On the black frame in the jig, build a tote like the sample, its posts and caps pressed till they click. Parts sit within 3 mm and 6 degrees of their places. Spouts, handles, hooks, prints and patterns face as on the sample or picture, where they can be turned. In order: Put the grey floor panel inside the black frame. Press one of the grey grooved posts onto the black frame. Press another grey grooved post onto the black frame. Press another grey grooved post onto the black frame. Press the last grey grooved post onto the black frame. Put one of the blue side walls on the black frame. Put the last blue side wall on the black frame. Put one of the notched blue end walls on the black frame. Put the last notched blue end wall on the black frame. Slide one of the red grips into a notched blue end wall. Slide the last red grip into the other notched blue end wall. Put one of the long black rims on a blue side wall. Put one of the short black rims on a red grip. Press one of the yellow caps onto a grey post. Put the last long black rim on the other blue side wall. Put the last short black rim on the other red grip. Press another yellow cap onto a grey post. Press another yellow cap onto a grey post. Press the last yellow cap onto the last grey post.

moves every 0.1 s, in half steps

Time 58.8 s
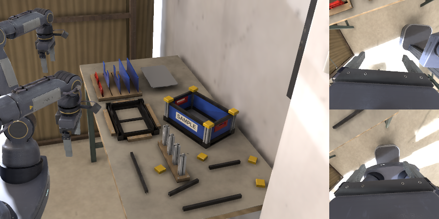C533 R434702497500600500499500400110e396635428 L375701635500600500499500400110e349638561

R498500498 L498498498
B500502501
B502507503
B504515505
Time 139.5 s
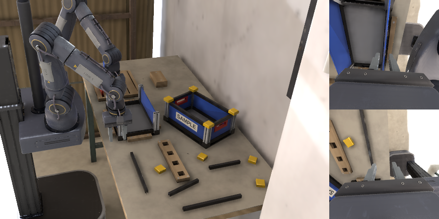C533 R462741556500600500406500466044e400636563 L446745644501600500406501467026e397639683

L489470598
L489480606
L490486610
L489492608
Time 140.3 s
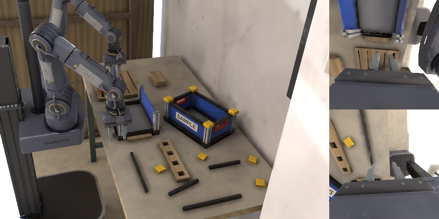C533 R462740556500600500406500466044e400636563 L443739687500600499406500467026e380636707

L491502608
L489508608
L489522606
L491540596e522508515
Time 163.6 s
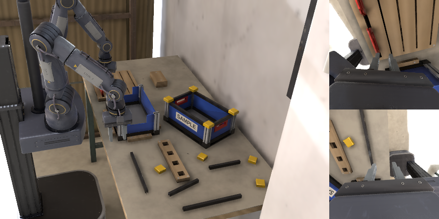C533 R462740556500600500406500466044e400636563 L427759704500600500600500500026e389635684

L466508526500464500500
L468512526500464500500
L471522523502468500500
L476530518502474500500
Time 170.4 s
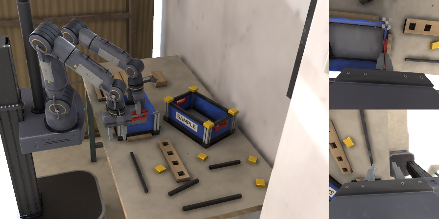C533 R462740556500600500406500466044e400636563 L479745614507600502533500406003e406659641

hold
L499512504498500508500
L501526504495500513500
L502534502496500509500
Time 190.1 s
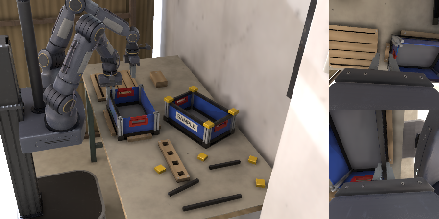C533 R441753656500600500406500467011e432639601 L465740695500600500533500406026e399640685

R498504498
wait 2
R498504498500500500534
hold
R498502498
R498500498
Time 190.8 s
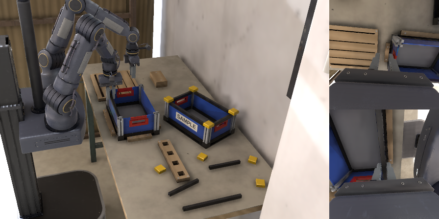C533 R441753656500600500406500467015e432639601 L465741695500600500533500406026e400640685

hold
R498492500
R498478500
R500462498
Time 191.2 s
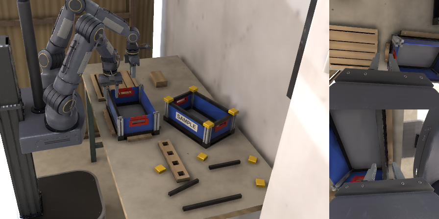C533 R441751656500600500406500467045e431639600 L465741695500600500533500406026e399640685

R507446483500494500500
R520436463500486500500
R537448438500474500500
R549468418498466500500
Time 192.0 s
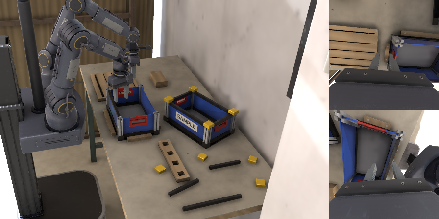C533 R457738631500600500423500436045e421636574 L465741695500600500533500406026e399640685

R555514409498462500500
R554516411500464500500
R554518411500464498500
R554520411500462498500
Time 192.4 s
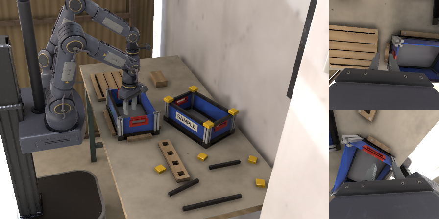C533 R471742608500600500446500416045e421637570 L465741695500600500533500406026e399640685

R555522409498462500500
R554522411498464500500
R554524411500462498500
R552524413500462498500
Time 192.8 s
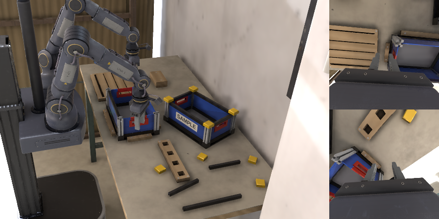C533 R483747590500600500469500405045e426640567 L465741695500600500533500406026e399640685

R554524411498464500500
R554526411498464500500e544530476
R552526413500464498500
R554526411500462498500
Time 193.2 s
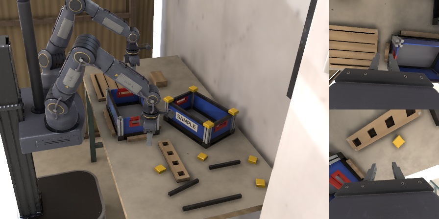C533 R495753571500600500496500400045e435646563 L465741695500600500533500406026e399640685

R554526415498464500500
R552526413498464500500
R553528411500462498500
R552528414500464498500
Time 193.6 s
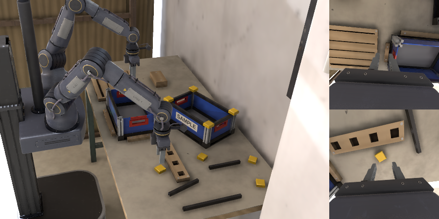C533 R507759551499600500523500403045e445656556 L465741695500600500533500406026e399640685

R554532413498464498500
R554532415498464498500
R548534422500468500500
R540534433500472500500
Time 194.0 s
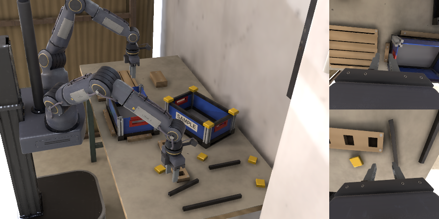C533 R520768530499600501551501414045e454671548 L465740695500600500533500406026e399640685

R527528454498480498500
R515520476498490498500
hold
R500502500
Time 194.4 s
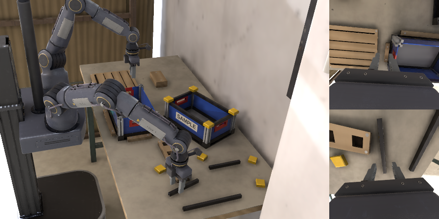C533 R525773523500600500559501419045e458680545 L465741695500600500533500406026e399640685

hold
hold
hold
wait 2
R498510502
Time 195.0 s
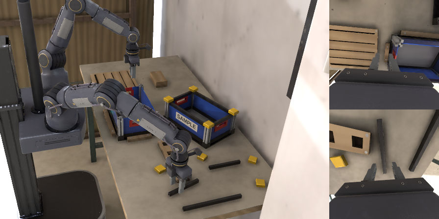C533 R525773523500600500559500419045e458680545 L465740695500600500533500406026e399640685

R498522502
R498526502
R498520502
R498510502
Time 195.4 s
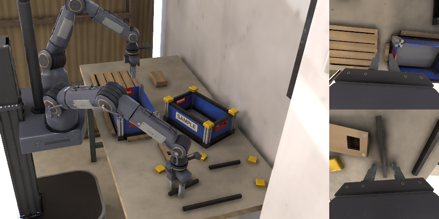C533 R525779523500600500559500419045e459682545 L465741695500600500533500406026e399640685

hold
hold
hold
R498498500500498500460
R498498500500498500460
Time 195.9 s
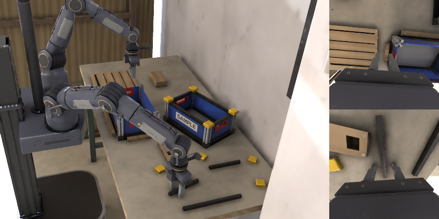C533 R525779523500600500560500420045e459683545 L465741695500600500533500406026e399640685

R498498502500500500460
hold
R498496502500500500467
hold
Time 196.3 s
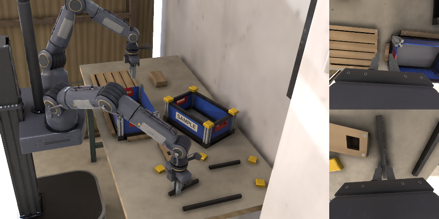C533 R525779523500600500559501420011e459683545 L465741695500600500533500406026e399640685

hold
hold
R498490502
R498474502
R495458507
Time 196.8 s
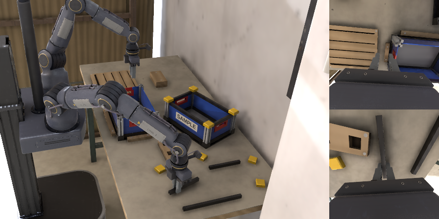C533 R525776523500600500559500420011e459682545 L465741695500600500533500406026e399640685

R488448518500502498500
R476448538500504498500
R459450561500506500500
R449454580500508500500
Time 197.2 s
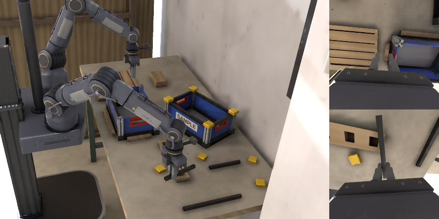C533 R520766531501600500557500418011e453669548 L465741695500600500533500406026e399640685

R446458585500508498500
R446464585502508498500
R446468585502508500500
R446468587502508500500
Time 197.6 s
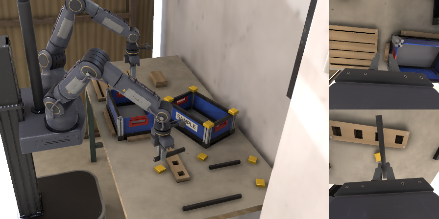C533 R509758550502600501552500415011e443655555 L465741695500600500533500406026e399640685

R446468587500508498500
R446470587500508498500
R446470589502508500500
R446472587502508500500
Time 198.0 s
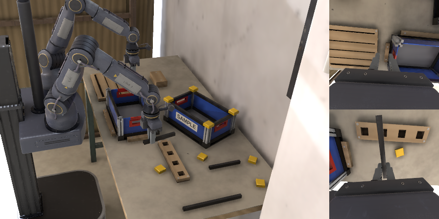C533 R497752569503600501546499411011e433645561 L465740695500600500533500406026e399640685

R446472587502508498500
R446472589500508498500
R446474587500508500500
R445476591502508500500
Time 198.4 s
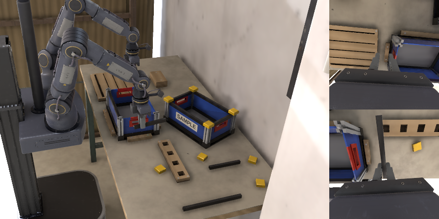C533 R485746588504600501541499409011e424640565 L465740695500600500533500406026e399640685

R444478589502508498500
R447484583502508498500
R452492578502508498500
R464502560500506500500
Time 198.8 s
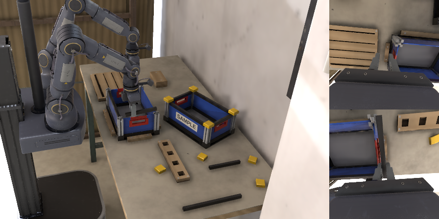C533 R474743607506600502535500406011e420638567 L465740695500600500533500406026e399640685

R479512535
R489512516502502500500
hold
hold
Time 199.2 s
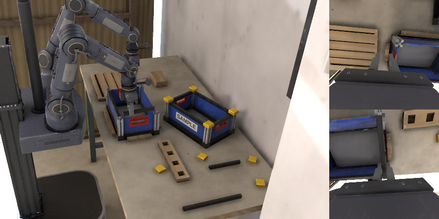C533 R471745612505600502533500406011e422638569 L465741695500600500533500406026e399640685

hold
hold
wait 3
R498510500e513506496
R498520500
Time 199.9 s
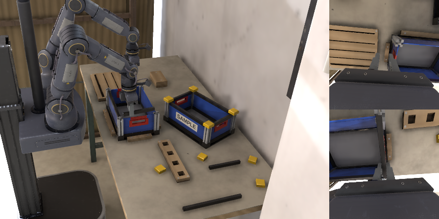C533 R471747611505600502533500406011e423639568 L465740695500600500533500406026e399640685

R498522500
R498516500
R494512499
R492508498
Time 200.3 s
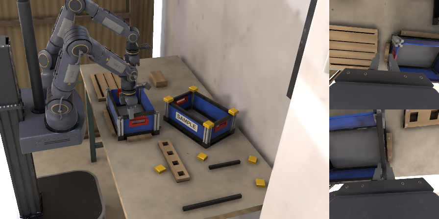C533 R471750611505600502533500406011e426640569 L465741695500600500533500406026e399640685

R494508499498500502500
R498512500497500504500
R500512502496500507500
R498510502498500508500
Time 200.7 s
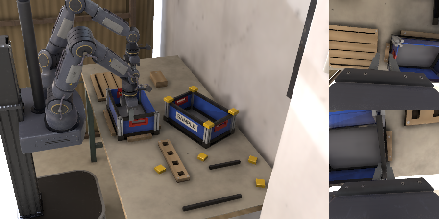C533 R471753611501600500533500406011e429641570 L465741695500600500533500406026e399640685

R498506502
R498504500500500502500
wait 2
R498502500500500500540
R498500500500500500540
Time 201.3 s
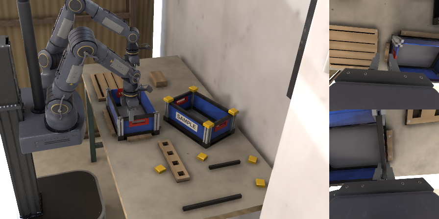C533 R471753611500600500533500406011e430641570 L465741695500600500533500406026e399640685

R498500500500500500540
R498498500500500500540
R498496500500500500539
R498492502
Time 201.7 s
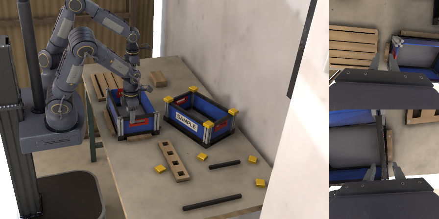C533 R471753611500600500533500406055e430641570 L465741695500600500533500406026e399640685

R498480502
R498466498
R508454481500496500500
R522450464500492500500
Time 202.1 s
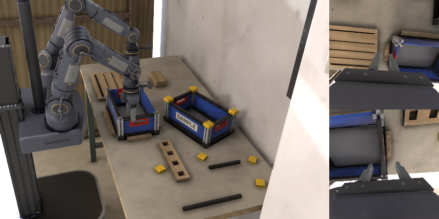C533 R471746610500600500534500406065e425640568 L465741695500600500533500406026e399640685

R538472440498490500500
R548500422498486500500
R552524414500484500500
R551534416500486500500
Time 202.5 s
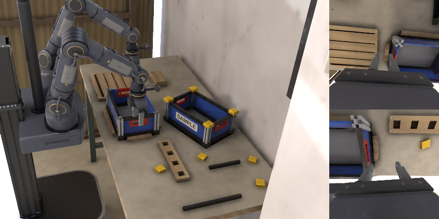C533 R480744597500600500542500409065e425640565 L465741695500600500533500406026e399640685

R551540416500486500500
R551542420500484498500
R551542420498484498500
R551544420498486500500
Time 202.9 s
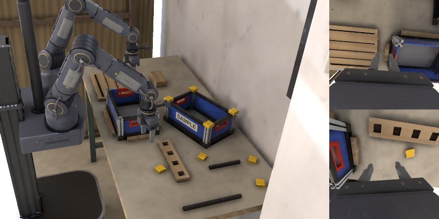C533 R494755576500600500554500416065e435646562 L465740695500600500533500406026e399640685

R548546424500486500500
R545550425500486498500
R542552433498488498500
R536550444498490498500
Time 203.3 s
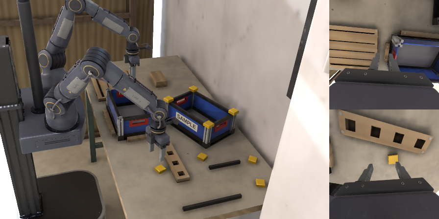C533 R504766560500600500562500421065e445656556 L465740695500600500533500406026e399640685

R521540465
R507526485
R501510496498498500500
hold
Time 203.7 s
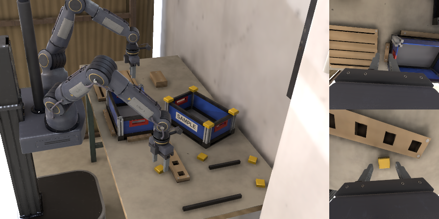C533 R507773554500600500564500423065e449661554 L465740695500600500533500406026e399640685

R498498502
hold
hold
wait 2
R498510502
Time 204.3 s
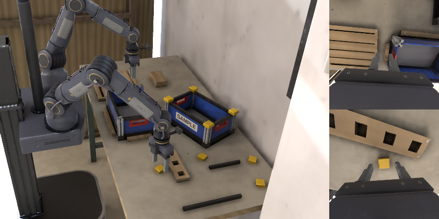C533 R507773554500600499564500424065e449661554 L465740695500600500533500406026e399640685

R498524502
R498528500
R500520500
R498510502
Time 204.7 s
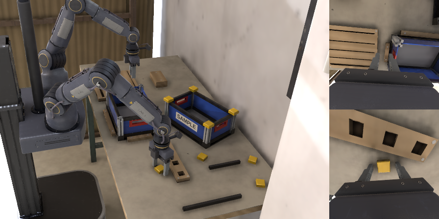C533 R508778554500600500564500424065e452664554 L465741695500600500533500406026e399640685

hold
R498498502
hold
R498498502502502500460
R498498502502502500460
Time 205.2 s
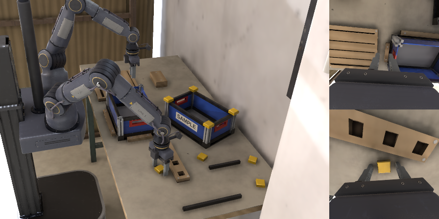C533 R507779554500600500564500423065e452664554 L465741695500600500533500406026e399640685

R498498502500500500460
hold
R498496502500500498460
R498496500500500498460
